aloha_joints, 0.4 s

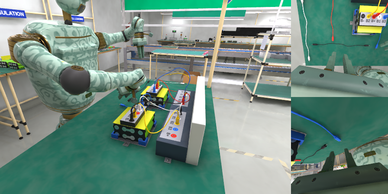R joints 87 19 -96 90 146 -83 120, 370 33 69, -58 40 -71, -57 -82 0, 32. L joints 121 83 -87 132 146 -123 82, 368 344 249, 14 -3 -99, -20 -98 0, 23. Torso joints 266. Base. Camera 752 -695 431, -29 86 -41, 95 32 1
[2.119, 1.455, -1.517, 2.310, 2.543, -2.149, 1.423, 0.21, 1.525, 0.326, -1.669, 1.578, 2.555, -1.455, 2.098, 0.29, 0.266, 0.000, 0.000, 0.000]

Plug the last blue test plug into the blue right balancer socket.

[2.119, 1.455, -1.517, 2.310, 2.543, -2.149, 1.422, 0.21, 1.499, 0.314, -1.676, 1.558, 2.534, -1.447, 2.077, 0.26, 0.266, 0.000, 0.000, 0.000]
